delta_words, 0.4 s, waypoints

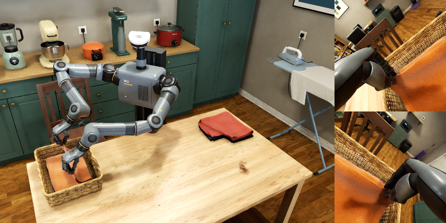R -568 1000 1243, -9 100 -5, -88 -10 -46, 0, tips 13 32 123, 23 46 123, 6 50 126, -13 48 121. L -456 1004 1044, -8 100 -5, 88 10 47, 0, tips 16 -34 124, 24 -51 125, 6 -51 125, -13 -48 121. Base. Camera 1915, 2 53 85, 100 -3 0

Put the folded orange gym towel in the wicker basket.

R left 31 down 36 near 15 tipnear 2 tipleft 4t508536484i499482490m500487493r499501500 L left 30 down 36 near 16 tipnear 2 tipleft 4t506465483i498522489m500511494r499499500 B500500500
